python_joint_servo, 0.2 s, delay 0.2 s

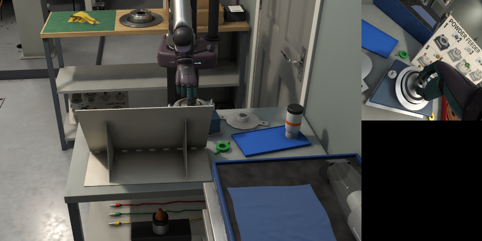R joints -3 27 3 95 4 20 -8, 625 84 125, 0 1 -100, 98 18 1, 17, tips 15 30 124, 23 63 125, 5 62 125, -10 42 56, -22 42 51. Torso joints 645. Base. Camera 2093 168 958, -84 -7 -53, -8 100 0
arm.servo_j([-0.057, 0.476, 0.058, 1.663, 0.076, 0.352, -0.140])
arm.gripper.move(0.017)
arm.move_thumb(0.015, 0.030, 0.124)
arm.move_index(0.023, 0.063, 0.125)
arm.move_middle(0.005, 0.062, 0.125)
arm.move_ring(-0.010, 0.042, 0.056)
arm.move_little(-0.022, 0.042, 0.051)
torso.move(0.645)
base.move(0.000, 0.000, 0.000)

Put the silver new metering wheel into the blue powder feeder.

arm.servo_j([-0.055, 0.507, 0.062, 1.684, 0.077, 0.300, -0.143])
arm.gripper.move(0.003)
arm.move_thumb(0.016, 0.049, 0.118)
arm.move_index(0.022, 0.053, 0.122)
arm.move_middle(0.005, 0.052, 0.121)
arm.move_ring(-0.010, 0.043, 0.056)
arm.move_little(-0.021, 0.042, 0.051)
base.move(0.000, 0.000, 0.001)
